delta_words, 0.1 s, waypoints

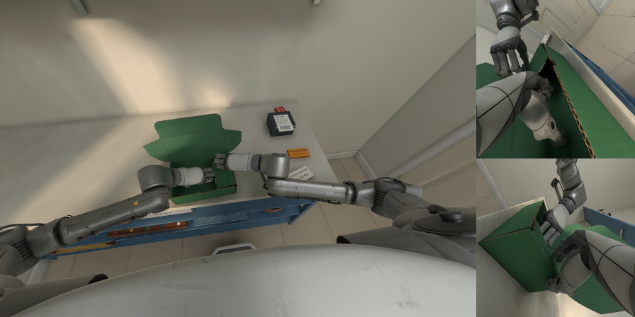R -47 597 379, -39 71 58, -92 -35 -19, 46, tips 14 20 133, 25 82 135, 6 81 135, -11 82 132. L -168 662 326, -4 93 37, -97 5 -23, 91, tips 10 3 133, 23 -104 135, 7 -104 135, -11 -105 131. Base. Head -8 56. Camera 1479, 0 83 56, 100 0 0

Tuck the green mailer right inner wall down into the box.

R left 2 down 9 away 1 tipleft 1 close 2t500501500i500499500m500500500r500499500 L left 2 down 10 tipnear 1 ccw 1 close 2t500498500i503501500m500500500r500500500 B500500500 E500499
